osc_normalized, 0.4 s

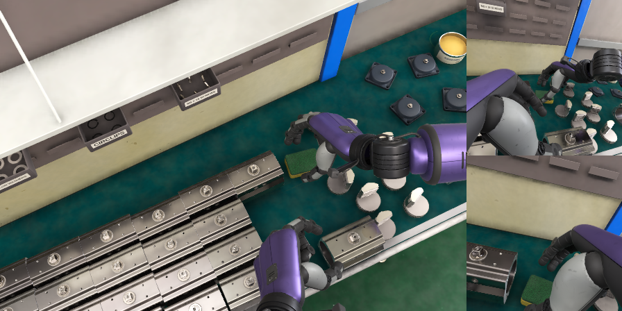R 837 -227 66, 14 37 -92, 96 -26 4, 97, tips 26 20 218, 41 143 220, 11 143 219, -17 70 116, -37 69 104. L 556 -96 213, -8 -70 -71, -100 8 3, 46, tips 26 -32 218, 26 -132 219, 11 -76 130, -17 -70 115, -37 -69 105. Camera 420 196 1322, 38 -18 -91, -50 -87 -3

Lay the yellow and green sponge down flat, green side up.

[-0.099, -0.112, 0.423, 0.000, 0.000, 0.000, -0.15, 0.000, 0.000, 0.000, 0.000, 0.000, 0.000, 0.000, 0.000, 0.000, 0.000, 0.000, 0.000, 0.000, 0.000, 0.000, 0.004, 0.002, 0.000, 0.000, 0.000, 0.000, 0.46, 0.000, 0.000, 0.000, 0.000, 0.000, 0.000, 0.000, 0.000, 0.000, 0.000, 0.000, 0.000, 0.000, 0.000, 0.000]
